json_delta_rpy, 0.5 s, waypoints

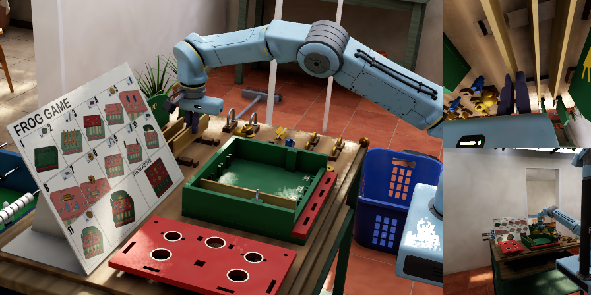R 737 37 79, 0 0 -100, 100 0 0, 5. Camera 147 1438 730, 31 -85 -42, -93 -36 5

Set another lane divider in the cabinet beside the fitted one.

{"arm": {"position": {"x": -67.2, "y": 50.2, "z": 51.9}, "rotation": {"roll": 0.1, "pitch": -0.3, "yaw": 25.3}, "grip": 0.00}}
